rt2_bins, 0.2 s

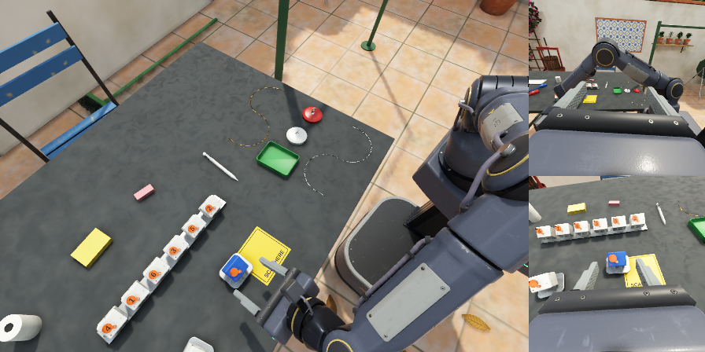R 609 -342 90, 8 -82 -56, -99 -10 0, 68. L 295 72 399, 9 -99 -7, -100 -9 -4, 110. Camera 663 -274 677, -35 -32 -88, -69 72 2

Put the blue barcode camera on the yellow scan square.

0 130 112 112 127 126 128 97 128 128 128 128 128 128 0
